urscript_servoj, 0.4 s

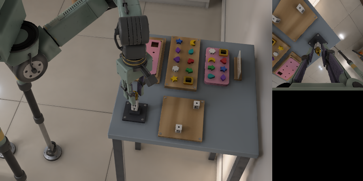R joints -45 108 60 113 -120 -108 150, 589 -106 921, 0 0 -100, -73 -68 0, 26. Torso joints 491. Camera 670 -766 1781, -7 61 -79, 99 11 -1
servoj([-0.7849, 1.8911, 1.0547, 1.9707, -2.0860, -1.8863, 2.6109])
rq_move(199)
set_torso([0.491])

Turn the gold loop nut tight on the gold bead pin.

servoj([-0.8559, 2.0179, 1.1251, 1.9702, -2.1610, -1.7632, 1.8028])
